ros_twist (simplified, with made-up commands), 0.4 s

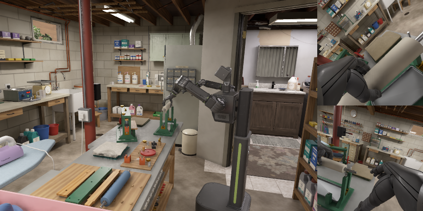R 502 -274 324, 13 52 -84, 95 18 26, 81, tips 13 -10 103, 18 89 104, 3 90 105, -11 90 102, -24 88 86. L 579 31 237, 0 -1 -100, -98 -21 0, 41, tips 14 -12 104, 17 -66 105, 2 -66 105, -10 -66 102, -23 -63 92. Base. Camera -339 1871 667, 47 -86 -20, -87 -49 2

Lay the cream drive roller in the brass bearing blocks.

right_twist: {linear: {x: 0.000, y: 0.000, z: 0.000}, angular: {x: 0.00, y: 0.00, z: 0.00}}
right_gripper: {position: 0.081}
right_thumb: {thumb_x: 0.000, thumb_y: 0.000, thumb_z: 0.000}
right_index: {index_x: 0.000, index_y: 0.000, index_z: 0.000}
right_middle: {middle_x: 0.000, middle_y: 0.000, middle_z: 0.000}
right_ring: {ring_x: 0.000, ring_y: 0.000, ring_z: 0.000}
right_little: {little_x: 0.000, little_y: 0.000, little_z: 0.000}
left_twist: {linear: {x: 0.004, y: 0.002, z: -0.098}, angular: {x: 0.03, y: 0.00, z: -0.02}}
left_gripper: {position: 0.027}
left_thumb: {thumb_x: 0.000, thumb_y: 0.000, thumb_z: 0.000}
left_index: {index_x: 0.000, index_y: 0.000, index_z: 0.000}
left_middle: {middle_x: 0.000, middle_y: 0.000, middle_z: 0.000}
left_ring: {ring_x: 0.000, ring_y: 0.000, ring_z: 0.000}
left_little: {little_x: 0.000, little_y: 0.000, little_z: 0.000}
cmd_vel: {linear: {x: 0.000, y: 0.000}, angular: {z: 0.000}}
